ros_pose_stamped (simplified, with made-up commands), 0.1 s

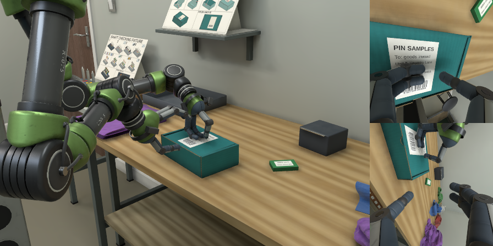R 374 -124 175, 93 -1 -38, 38 0 93, 72, tips 0 -45 145, 12 44 147, -12 44 147. L 525 -30 82, 2 -39 -92, -2 -92 39, 24, tips 0 22 129, 12 -19 129, -12 -19 129. Base. Camera -178 -958 575, 53 77 -35, 82 -58 -4
right_pose: {position: {x: 0.3743, y: -0.1239, z: 0.1751}, orientation: {x: 0.590, y: 0.584, z: 0.392, w: 0.397}}
right_gripper: {position: 0.0717}
right_thumb: {thumb_x: 0.0000, thumb_y: -0.0450, thumb_z: 0.1455}
right_index: {index_x: 0.0115, index_y: 0.0439, index_z: 0.1468}
right_middle: {middle_x: -0.0115, middle_y: 0.0439, middle_z: 0.1468}
left_pose: {position: {x: 0.5253, y: -0.0302, z: 0.0817}, orientation: {x: 0.980, y: -0.007, z: 0.010, w: 0.201}}
left_gripper: {position: 0.0243}
left_thumb: {thumb_x: 0.0000, thumb_y: 0.0223, thumb_z: 0.1292}
left_index: {index_x: 0.0115, index_y: -0.0191, index_z: 0.1290}
left_middle: {middle_x: -0.0115, middle_y: -0.0191, middle_z: 0.1294}
base: {forward: 0.0000, left: 0.0000, turn_left: 0.000}

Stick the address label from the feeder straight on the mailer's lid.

right_pose: {position: {x: 0.3757, y: -0.1242, z: 0.1744}, orientation: {x: 0.591, y: 0.584, z: 0.392, w: 0.396}}
right_gripper: {position: 0.0722}
right_thumb: {thumb_x: 0.0000, thumb_y: -0.0450, thumb_z: 0.1454}
right_index: {index_x: 0.0115, index_y: 0.0445, index_z: 0.1468}
right_middle: {middle_x: -0.0115, middle_y: 0.0445, middle_z: 0.1468}
left_pose: {position: {x: 0.5238, y: -0.0308, z: 0.0882}, orientation: {x: 0.978, y: -0.007, z: 0.006, w: 0.208}}
left_gripper: {position: 0.0271}
left_thumb: {thumb_x: 0.0000, thumb_y: 0.0225, thumb_z: 0.1293}
left_index: {index_x: 0.0115, index_y: -0.0222, index_z: 0.1311}
left_middle: {middle_x: -0.0115, middle_y: -0.0218, middle_z: 0.1311}
base: {forward: 0.0002, left: -0.0001, turn_left: 0.000}
